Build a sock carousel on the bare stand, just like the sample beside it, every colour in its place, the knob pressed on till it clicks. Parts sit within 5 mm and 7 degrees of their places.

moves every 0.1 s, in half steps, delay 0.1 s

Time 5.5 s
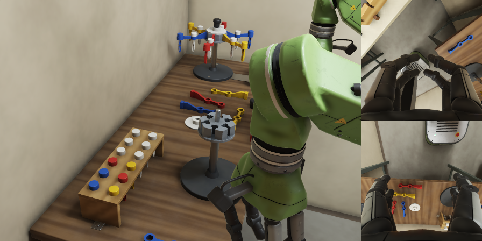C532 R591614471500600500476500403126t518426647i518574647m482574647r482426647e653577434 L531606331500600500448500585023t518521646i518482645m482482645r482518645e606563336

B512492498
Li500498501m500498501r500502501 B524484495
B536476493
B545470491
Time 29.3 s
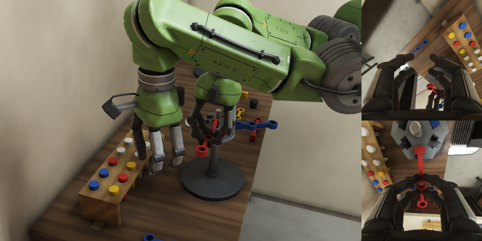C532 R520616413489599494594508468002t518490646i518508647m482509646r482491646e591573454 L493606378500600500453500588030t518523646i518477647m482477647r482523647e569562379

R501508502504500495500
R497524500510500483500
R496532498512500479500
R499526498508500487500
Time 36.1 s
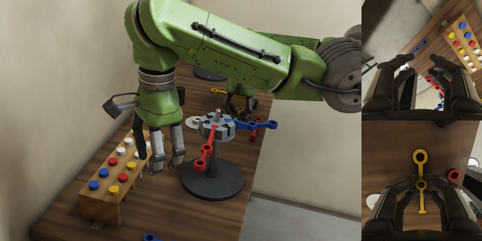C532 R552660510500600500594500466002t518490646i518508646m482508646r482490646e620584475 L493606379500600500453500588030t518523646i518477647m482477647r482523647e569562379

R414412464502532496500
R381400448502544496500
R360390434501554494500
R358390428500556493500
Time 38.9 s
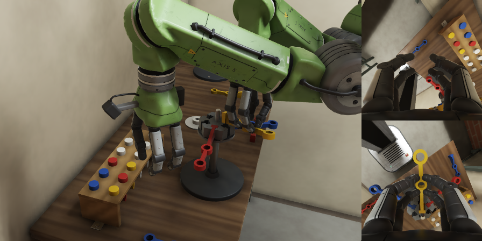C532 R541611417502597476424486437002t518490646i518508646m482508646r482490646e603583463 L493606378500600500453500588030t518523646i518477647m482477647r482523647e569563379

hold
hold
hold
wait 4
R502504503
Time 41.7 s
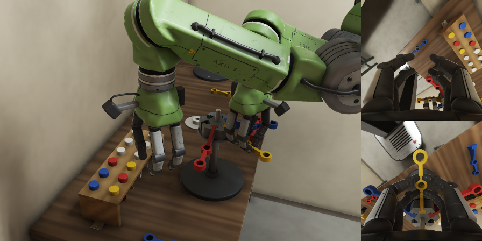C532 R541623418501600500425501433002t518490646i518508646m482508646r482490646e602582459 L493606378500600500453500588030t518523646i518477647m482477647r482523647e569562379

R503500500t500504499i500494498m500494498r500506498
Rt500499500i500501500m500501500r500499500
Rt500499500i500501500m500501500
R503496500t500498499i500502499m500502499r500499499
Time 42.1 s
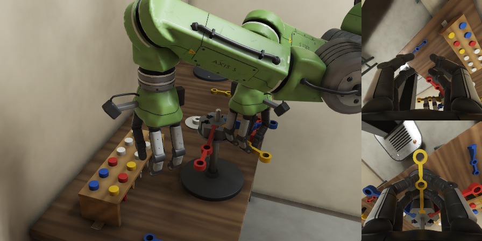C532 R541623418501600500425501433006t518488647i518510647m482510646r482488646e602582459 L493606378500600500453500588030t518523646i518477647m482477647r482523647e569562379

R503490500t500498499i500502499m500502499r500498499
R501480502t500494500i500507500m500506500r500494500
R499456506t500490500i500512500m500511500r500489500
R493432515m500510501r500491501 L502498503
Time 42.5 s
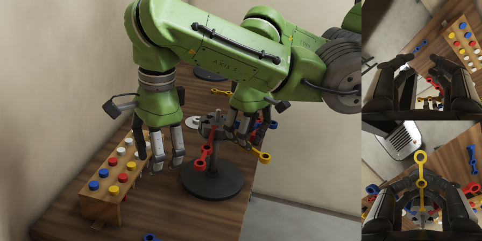C532 R541618418501600500425501433018t518482646i518516646m482515646r482483646e601580459 L493606378500600500453500588030t518523646i518477647m482477647r482523647e569562379

R481424541t500495500i500507500 L503498510
R463432572500498500500 L505498524500496500500
R448454605m500502500r500499500 L511498556500492500500
R440476625500496500500 L516498593500486500500
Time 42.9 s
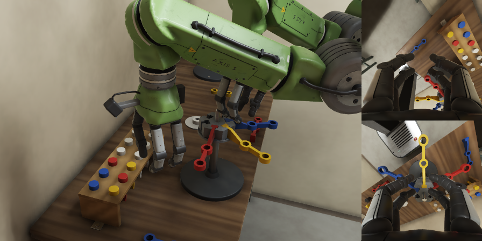C532 R534605431501600499426500433029t518477646i518522646m482522646r482478647e598570462 L494606383500600500451500587030t518523646i518477647m482477647r482523647e569563380

R441492637m500501500 L521500623500482500500
R448496639501498502500 L524498638500480500500
R461500637504498502500 L532498642500478500500
R474500638504496502500 L538498640501478502500
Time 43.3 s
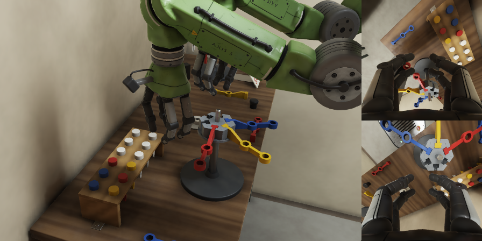C532 R523604459501600499427500431029t518477646i518522646m482523646r482477646e594568469 L498606410500600499439501579030t518523646i518477647m482477647r482523647e569565387

R489500637 L543498637503478500500
R503498636501498502500 L548498631502478499500
R520498636501498502500 L556498628502478499500
R533500637501496502500 L565500623503478500500
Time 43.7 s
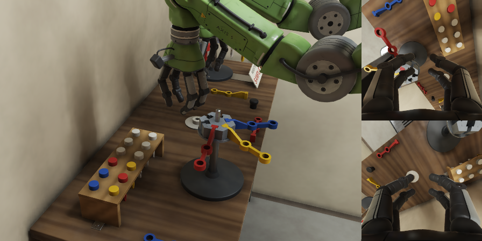C532 R522604487501600499429500430029t518477646i518522646m482523646r482477646e594567477 L507606438500600499428501569030t518523646i518477647m482477647r482523647e568566396

R545502636 L573500617503478500500
R555502636503498500500 L581504611502478499500
R562500628503498500500 L587522605502478499500
R562500618503496500500 L594544602503478500500
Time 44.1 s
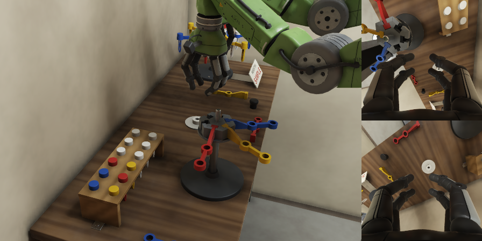C532 R532604515500600499430499429029t518477646i518522646m482523646r482477646e599566484 L523608462500600499418500557030t518523646i518477647m482477647r482523647e571569406

R550502592 L601570594503478500500
R535504561 L609590591502478499500
R518508529 L614602585503478498500
R507512510 L616606581504478499500
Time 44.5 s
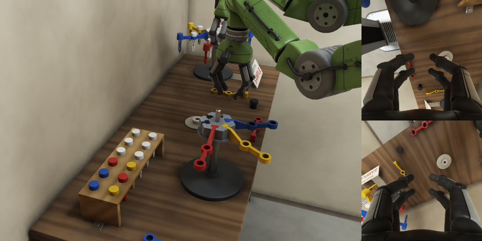C532 R540605529499600499431499428029t518477646i518522646m482523646r482477646e601566488 L545625481500600498410501543030t518523646i518477647m482477647r482523647e577578414

L610606573504480499500
R500502497 L596600561504482499500
L568584542504488499500
L539562523504492499500
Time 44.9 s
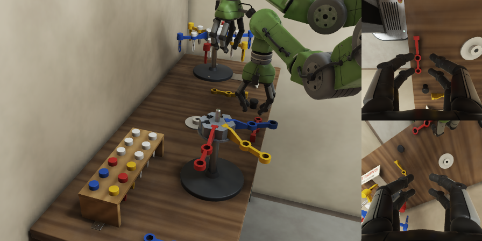C532 R540607530500600500431500428029t518477646i518522646m482523646r482477646e601567488 L564646495500600498405500532030t518523646i518477647m482477647r482523647e583581421

L517534510
L506516501
hold
hold
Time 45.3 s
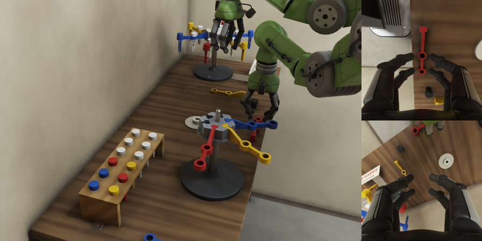C532 R540607530500600500431500428029t518477646i518522646m482523646r482477646e601567488 L566651496500600500405500530030t518523646i518477647m482477647r482523647e584581421

hold
hold
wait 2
R501498494 L499498496
hold
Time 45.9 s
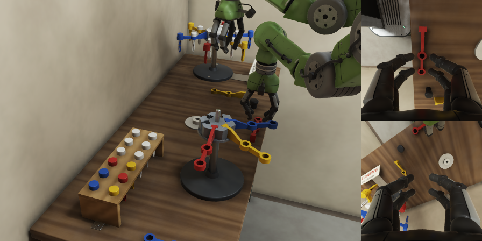C532 R540607530500600500431500428029t518477646i518522646m482523646r482477646e601567488 L566651496500600500405500530030t518523646i518477647m482477647r482523647e584581421

hold
hold
L502502499t500498500i500503500m500503500r500497500
L500508497t500496500i500505500m500505500r500495500
L500522497i500505500m500505500r500495500
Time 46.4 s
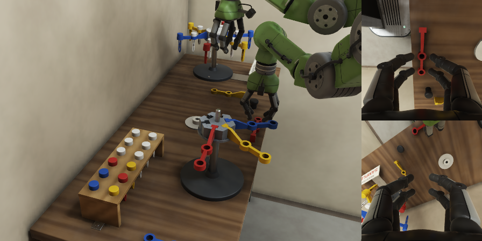C532 R540607529500600500431500428029t518477646i518522646m482523646r482477646e601567488 L566651496500600500405500530028t518522646i518478647m482478647r482522647e584581421

L501536494t500496500i500505500m500505500r500495500
L502544496t500496500i500505500m500505500r500495500
L500542497t500496500i500505500m500505500r500495500
L502530499501500502500t500496501i500506500m500506500r500495500
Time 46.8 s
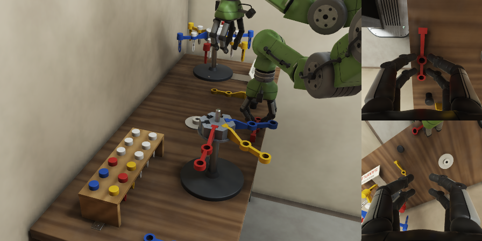C532 R540607529500600500431500428029t518477646i518522646m482523646r482477646e601567488 L566659496500600500405500530017t518517646i518484647m482484647r482516647e583581422

L500518497t500496501i500506500m500506500r500495500
Lt500495500i500506500m500506500r500495500
R502498496 Lt500494500i500506500m500506500r500495500
Lt500494500i500506500m500501500r500499500
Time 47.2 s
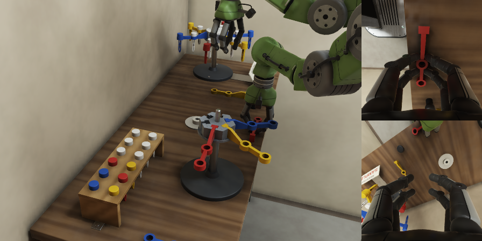C532 R540607529500600500431500428029t518477646i518522646m482523646r482477646e601567488 L566662496500600500405500530006t518512647i518490647m482490647r482511647e583581423

Lt500494497i500509496m500509496r500491496
Lt500489494i500517491m500518491r500482491
Lt500484491i500524486m500525487r500475487
Lm500523487r500477488
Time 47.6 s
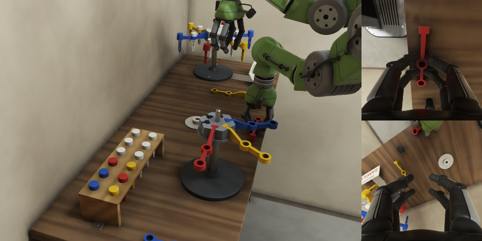C532 R540607529500600500431500428029t518477646i518522646m482523646r482477646e601567488 L566662496500600500405500530002t518510647i518492647m482491647r482510646e583581423

L502494496i500522488
L502484496
L500460497m500522488
L498436497
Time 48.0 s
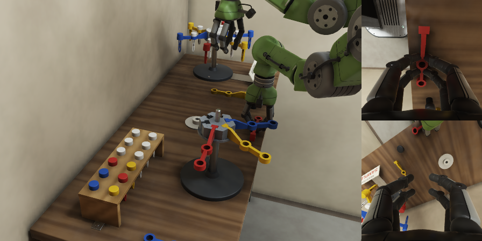C532 R540607529500600500431500428029t518477646i518522646m482523646r482477646e601567488 L566658496500600500405500530002t518510646i518492646m482492646r482510646e583581422

L485414493501500502500
L467400485504500502500
L434392471507498502500
L409392453511498505500
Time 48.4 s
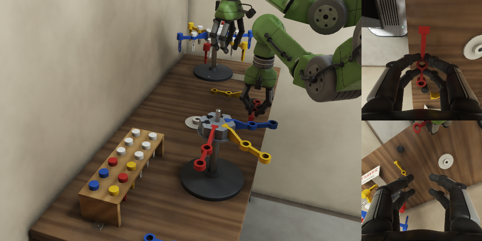C532 R540607529500600500431500428029t518477646i518522646m482523646r482477646e601567488 L559639493498600504405497530002t518510646i518492646m482492646r482510646e582582417

L397392434514498505500
L404394416515498507500
L424398399515498507500
L447408393512498506500
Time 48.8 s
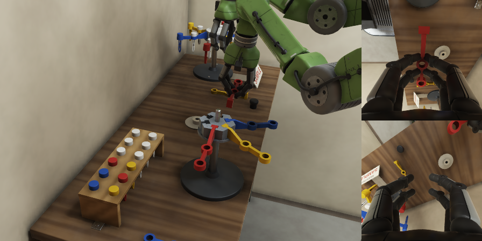C532 R539607529500600500431500428029t518477646i518522646m482523646r482477646e601567488 L540618477494599515404490528002t518510646i518492646m482492646r482510646e579582405

L467430398511498505500
L481456410508498504500
L489480431505498504500
L493496453
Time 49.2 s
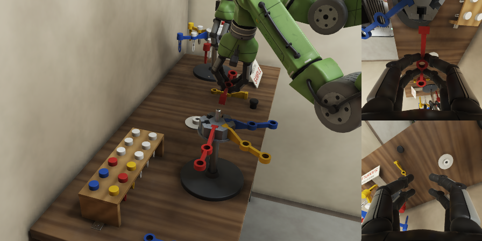C532 R540607529500600500431500428029t518477646i518522646m482523646r482477646e601567488 L535608461491597522404485525002t518510646i518492646m482492646r482510646e582582394

L496510474501500502500
L499518488
L501516494
L502508499
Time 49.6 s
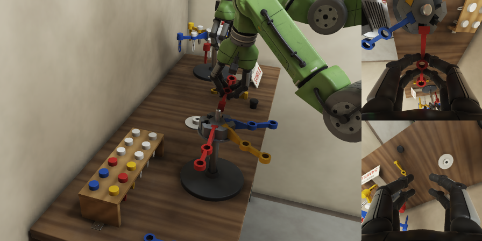C532 R540607529500600500431500428029t518477646i518522646m482523646r482477646e601567488 L534610456490597523404484525002t518510646i518492646m482492646r482510646e585584389

hold
hold
L502500496
hold
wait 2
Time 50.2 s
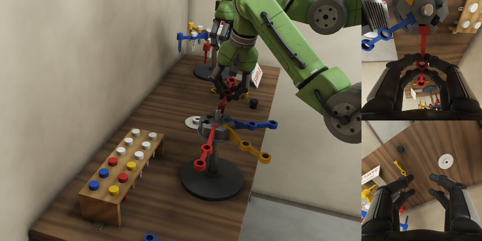C532 R540607529500600500431500428029t518477646i518522646m482523646r482477646e601567488 L534611456490597523404484525002t518510646i518492646m482492646r482510646e585585389

L500504497
L500510497498502501500
L500512497
L500508497
L502504493
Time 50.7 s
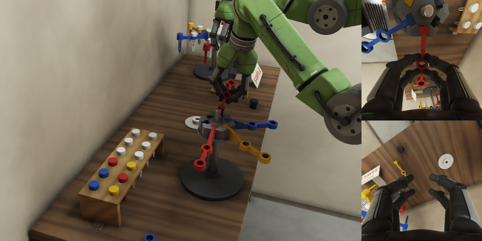C532 R540607529500600500431500428029t518477646i518522646m482523646r482477646e601567488 L534613456490597522405484526002t518510646i518492646m482492646r482510646e585585389

L504504492
L503512498489500495500
L500520503480502493500
L500516503482502493500
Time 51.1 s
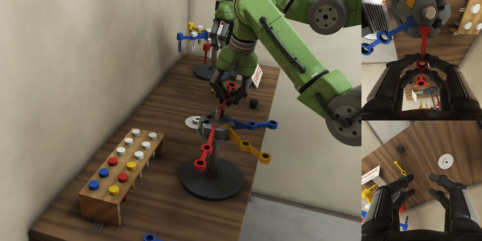C532 R540607529500600500431500428029t518477646i518522646m482523646r482477646e601567488 L534615456492598518405487527002t518510647i518492646m482492646r482510646e583584391

hold
hold
hold
L500516500488500497500
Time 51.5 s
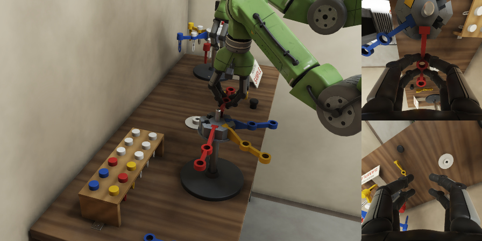C532 R540607529500600500431500428029t518477646i518522646m482523646r482477646e601567488 L534616456494599512405491528002t518510646i518492646m482492646r482510646e582583392

L498532504477500492500
L498532504480500493500
L500522500489500495500
L502510499
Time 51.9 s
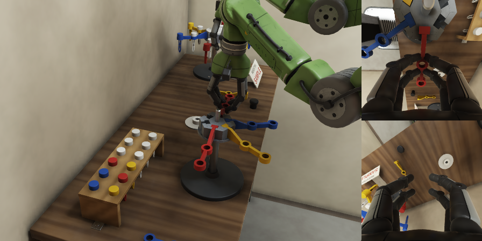C532 R540607529500600500431500428029t518477646i518522646m482523646r482477646e601567488 L533621457498600500404498529002t518510646i518492646m482492646r482510646e579581398

hold
hold
hold
L502500499t500488494i500517491m500517492r500482491
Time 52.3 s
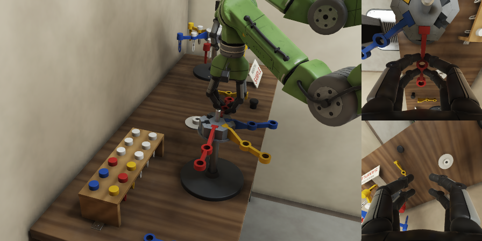C532 R540607529500600500431500428029t518477646i518522646m482523646r482477646e601567488 L534622457499600500404499529002t518510646i518492646m482492646r482510646e579581398

L500502497t500496499i500506498m500506498r500494498
L500500497t500501500i500499500m500499500r500501500
L502496499t500501500i500499500m500499500r500501500
L502488499t500502500i500499500m500499500r500502500
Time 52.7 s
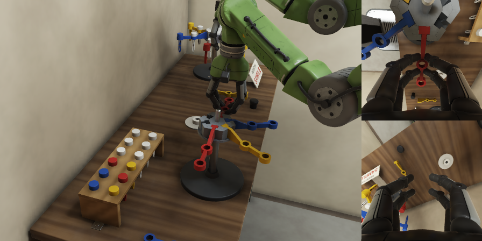C532 R540607529500600500431500428029t518477646i518522646m482523646r482477646e601567488 L533623457499600500404499529005t518512647i518490647m482490647r482511647e579581398

L500478497t500502499i500498499m500498499
L495460494502504499500t500506499i500493499m500494499r500506499
L483442490504508499500t500510500i500488500m500488500r500510500
L453442477511520495500i500488501r500510500
